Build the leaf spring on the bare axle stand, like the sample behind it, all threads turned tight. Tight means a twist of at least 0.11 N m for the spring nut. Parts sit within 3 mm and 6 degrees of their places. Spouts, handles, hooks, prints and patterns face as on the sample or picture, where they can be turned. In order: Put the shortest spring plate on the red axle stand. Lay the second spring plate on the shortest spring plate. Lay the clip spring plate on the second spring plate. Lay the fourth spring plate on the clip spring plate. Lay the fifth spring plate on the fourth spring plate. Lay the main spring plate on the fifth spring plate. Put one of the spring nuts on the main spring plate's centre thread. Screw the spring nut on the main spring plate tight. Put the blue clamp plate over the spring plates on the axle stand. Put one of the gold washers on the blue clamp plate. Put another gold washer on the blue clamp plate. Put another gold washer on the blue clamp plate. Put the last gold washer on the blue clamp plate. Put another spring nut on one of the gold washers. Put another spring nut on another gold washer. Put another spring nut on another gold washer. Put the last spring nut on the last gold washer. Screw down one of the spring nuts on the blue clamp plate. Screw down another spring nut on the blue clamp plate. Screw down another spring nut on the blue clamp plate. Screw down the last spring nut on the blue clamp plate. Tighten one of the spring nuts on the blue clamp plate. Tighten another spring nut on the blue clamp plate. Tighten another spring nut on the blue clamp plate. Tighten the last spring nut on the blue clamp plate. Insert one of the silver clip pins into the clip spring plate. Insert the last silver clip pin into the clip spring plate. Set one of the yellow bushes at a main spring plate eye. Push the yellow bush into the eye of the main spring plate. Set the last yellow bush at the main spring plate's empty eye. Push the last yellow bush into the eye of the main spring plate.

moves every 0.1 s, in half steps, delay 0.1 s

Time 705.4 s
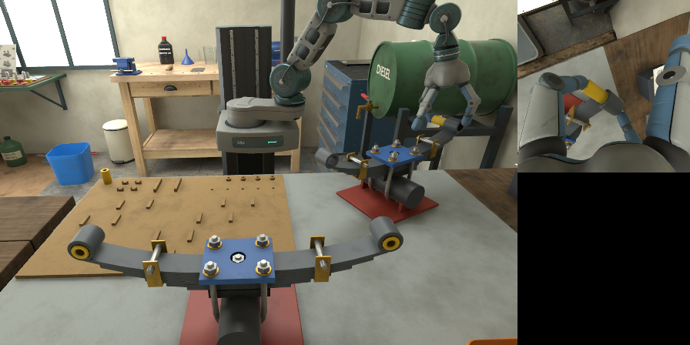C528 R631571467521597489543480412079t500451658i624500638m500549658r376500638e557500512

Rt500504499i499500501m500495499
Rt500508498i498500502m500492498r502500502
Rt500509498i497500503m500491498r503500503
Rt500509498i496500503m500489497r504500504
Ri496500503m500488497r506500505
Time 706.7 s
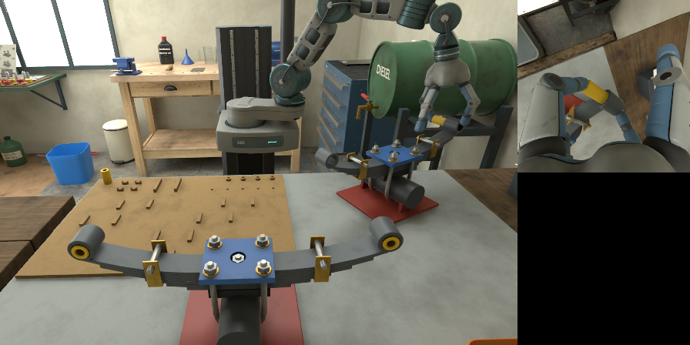C528 R631571467521597489543481412073t500454657i612500648m500546657r388500648e557500512

Rt500515497i497500502m500476493r503500502
Rt500516496i497500502m500475492
Rm500474492r503500501
Rt500517496i497500501m500472491r503500501
Rt500518495i497500501m500471490r503500502
Ri497500501m500470490
Rt500519495i498500501m500469489r502500502
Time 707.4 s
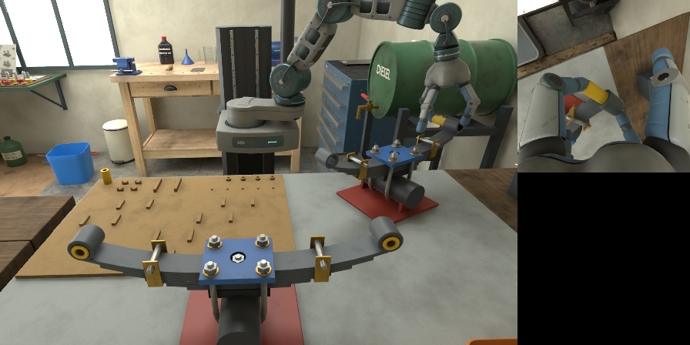C528 R631571467521597489543481412072t500454657i605500651m500546657r394500651e557500512

Rt500520495i498500502m500467489r503500501
Ri498500502m500466488r502500501
Rt500521494i497500502m500465487r502500501
Rt500522494m500464486r502500501
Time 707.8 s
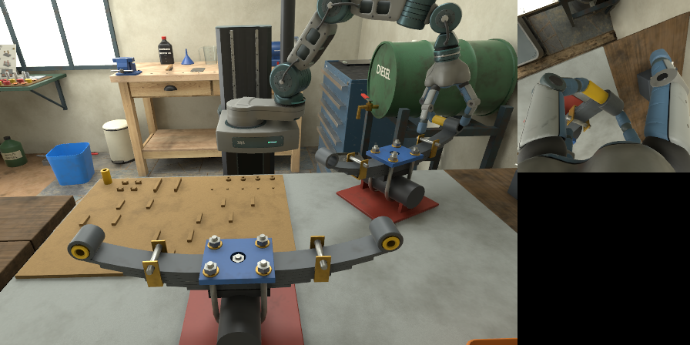C528 R631572467521597489543481412071t500455656i604500653m500545657r397500653e557500512

Rt500522493i497500501m500463485r503500502
Rt500523493m500462485r503500502
Rt500523493i498500501m500461484r503500501
Ri498500501
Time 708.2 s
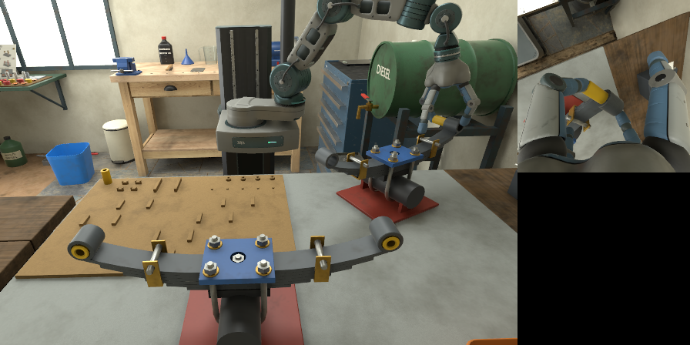C528 R631572466521597489543481412070t500456656i600500654m500545657r400500655e557500512

Ri498500501r501500500
Ri498500501r502500501
hold
hold
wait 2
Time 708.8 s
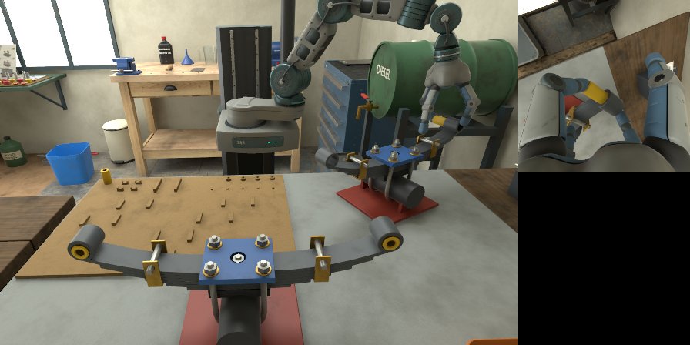C528 R631572466521597489543481412070t500456656i598500656m500545657r403500656e557500512

hold
hold
hold
hold
hold
Rm500461483
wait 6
R499498498
R500498496496500498500
R501498494495500496500
R502498492
R502498492496500498500
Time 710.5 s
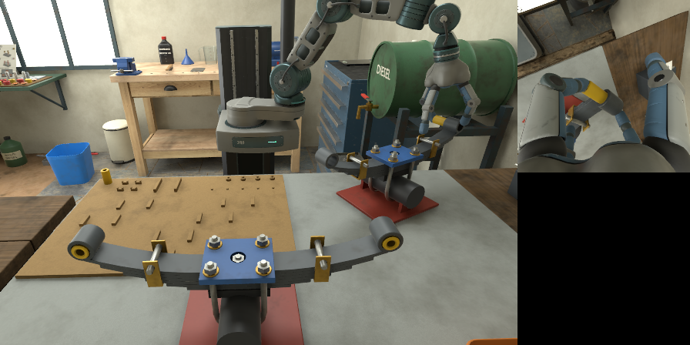C528 R632572466522597488542479412069t500456656i598500656m500544657r403500656e557499512

Rm500463484
hold
hold
hold
R503500493496500498500
